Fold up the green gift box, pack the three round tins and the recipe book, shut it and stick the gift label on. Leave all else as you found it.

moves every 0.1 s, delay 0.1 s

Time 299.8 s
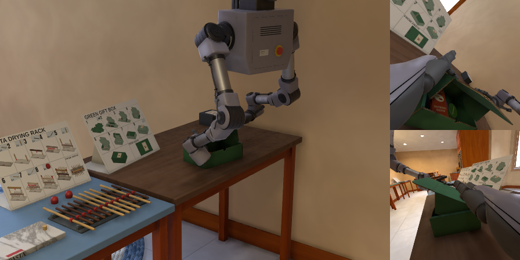C517 R562709919499563423409468475030t556604575i530643597m505653602r480645597l456622586e618653900 L518699860562502578578497438000t556396574i524416627m505347603r481361604l456377584e537644757

R487504495
R478503487501500501500
R468503476501500501500
R463503469
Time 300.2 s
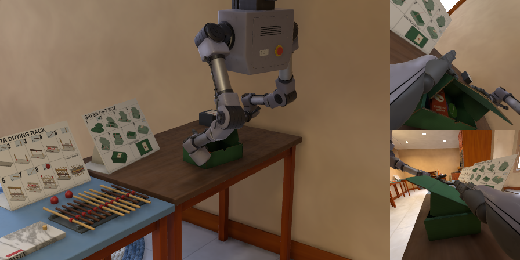C517 R555710916499565424409467473030t556604575i530643597m505653602r480645597l456622586e613654899 L518699860562502578578497438000t556396574i524416627m505347603r481361604l456377584e537644757

R459503465501500500500
R459503464
R463504468501500501500
R469505473501500502500
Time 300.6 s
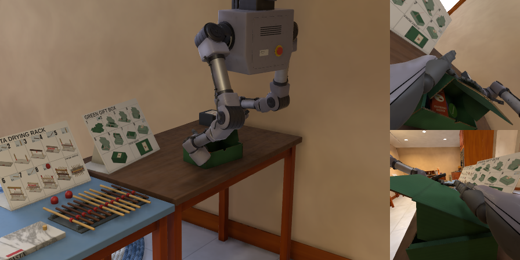C517 R539712902499566425409468473030t556604575i530643597m505653602r480645597l456622586e603658887 L518699860562502578578497438000t556396574i524417627m505347603r481361604l456377584e537644757

R477509481503500502500
R483513486504500503500
R489516491505500504500
R494516495505500504500
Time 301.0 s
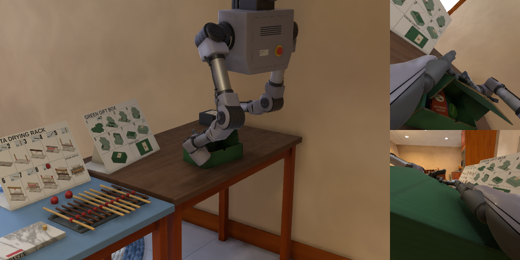C517 R530716894497569427411465471030t556604575i530643597m505653602r480645597l456622586e594658880 L518699860562502578578497438000t556396574i524417627m505347603r481361604l456377584e537644757

R498516498505500503500
R500513499504500502500
R501509500503500502500 L499498498
R501507500 L497494497
